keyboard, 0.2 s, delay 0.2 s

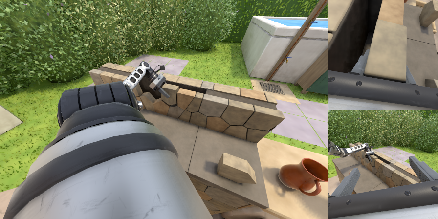R 360 53 -14, -37 7 93, 87 -33 37, 110. L 31 396 563, 72 63 -30, -39 1 -92, 52. Base. Head 63 43. Camera 1357, 0 69 72, 100 0 0

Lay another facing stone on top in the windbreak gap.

L> d2 f5 s2 x16
